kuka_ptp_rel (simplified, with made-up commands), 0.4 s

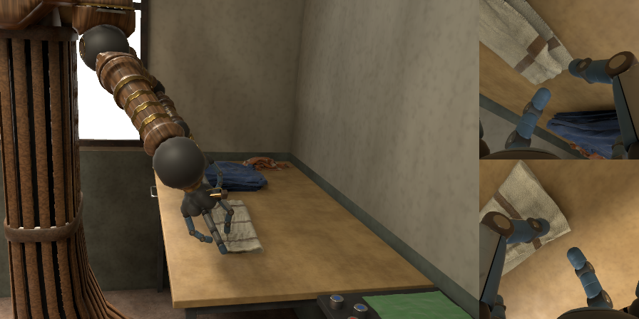R joints 70 67 -143 140 5 -80 -86, 423 -207 872, 48 0 -88, -88 2 -48, 40, tips 0 -30 179, 146 0 157, 0 30 179, -146 0 157. L joints 68 66 -136 135 12 -78 88, 473 202 872, 47 0 -88, -88 1 -47, 41, tips 0 30 179, 146 0 158, 0 -30 179, -146 0 157. Torso joints 453. Base. Camera 133 -1509 1484, 25 93 -26, 97 -24 7

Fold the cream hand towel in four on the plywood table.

R: PTP_REL {A1 1.07, A2 1.37, A3 5.20, A4 1.85, A5 9.99, A6 -0.86, A7 0.52}
L: PTP_REL {A1 -1.80, A2 2.40, A3 3.98, A4 2.01, A5 9.21, A6 -1.58, A7 -3.13}
L: GRIP(40.4)
